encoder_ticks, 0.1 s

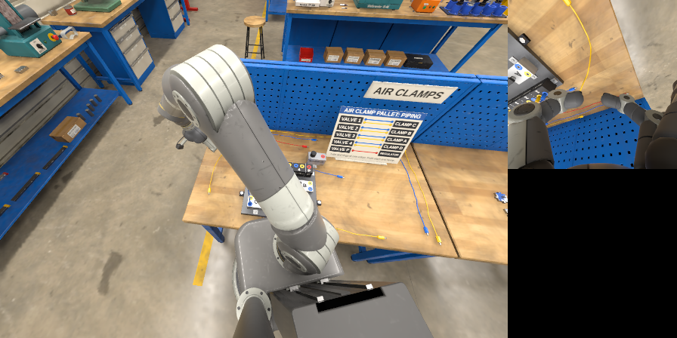R joints -40 35 -9 97 -29 56 -10, 584 257 223, 16 -21 -96, 79 61 0, 26, tips 0 -26 158, 30 124 157, 0 24 160, -30 125 157. Torso joints 881. Base. Camera 7 144 895, 51 -10 -85, -19 -98 0
1593,2446,1948,3153,1722,2680,1930,26,0,-26,158,30,124,157,0,24,160,-30,125,157,881,0,0,2048

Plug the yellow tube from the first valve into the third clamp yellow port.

1560,2470,1918,3116,1746,2737,2061,26,0,-26,158,30,125,157,0,23,160,-30,124,157,881,0,0,2048
